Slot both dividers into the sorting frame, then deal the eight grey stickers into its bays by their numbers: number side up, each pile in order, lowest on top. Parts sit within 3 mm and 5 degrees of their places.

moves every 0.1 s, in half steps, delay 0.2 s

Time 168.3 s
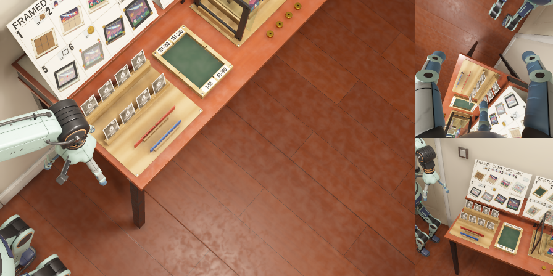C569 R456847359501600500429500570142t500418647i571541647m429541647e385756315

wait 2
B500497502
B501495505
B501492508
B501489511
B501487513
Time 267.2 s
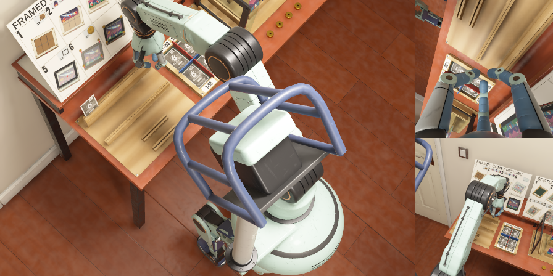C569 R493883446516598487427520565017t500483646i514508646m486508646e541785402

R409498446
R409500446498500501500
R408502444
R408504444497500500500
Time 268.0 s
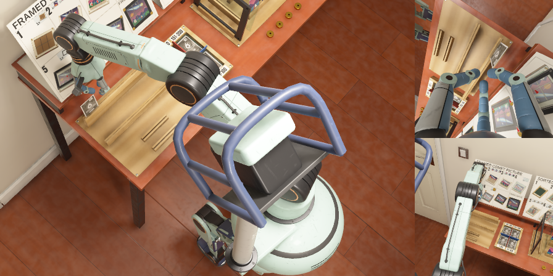C569 R454883422517597485427523564017t500483646i514508646m486508646e519804394

R483502490
R496502498
hold
hold
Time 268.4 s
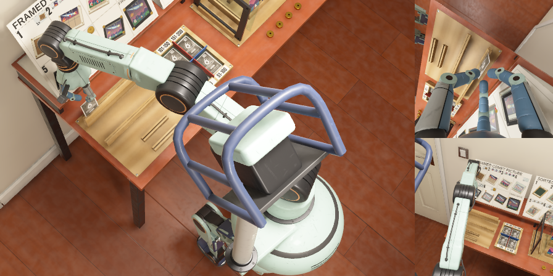C569 R449883419517597485427523564017t500483646i514508646m486508646e516808393

R502516499
R505534496t500504500i496498500m504498500
R506538495
R505528496t500504500i496498500m504498500
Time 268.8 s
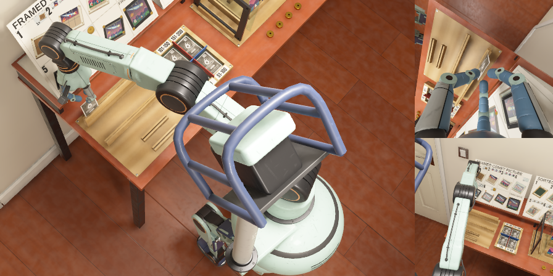C569 R449887419517597485427523564015t500484646i513508646m486508647e516808393

R503516498t500504500i496498500m505497500
Rt500504500i496498500
Rt500504500i496497500m505497500
Rt500500501i496497500m505497500
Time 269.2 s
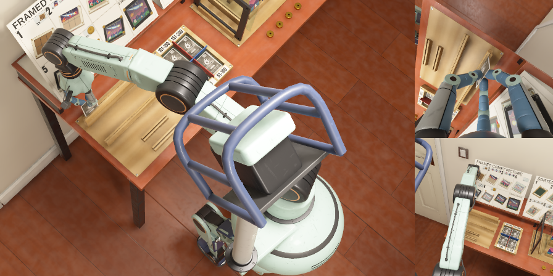C569 R450891418517597485427523564004t500490646i509505647m492505647e516808393

Rt500501500i498499499m502499499
R500496500t500505497i494497496m506496495
R497480502t500508495i490494493m510494493
R494462505t500509495i489494493m511494493
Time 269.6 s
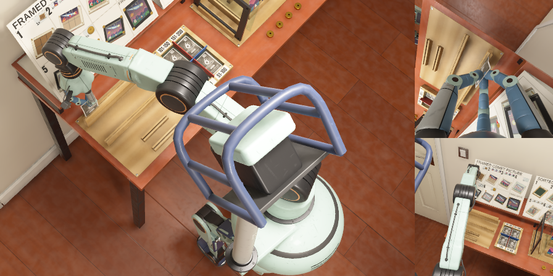C569 R450890418517597485427522564000t500491646i507504646m494504647e516808393

R492462506m511494493
R495470504
R497484502
hold
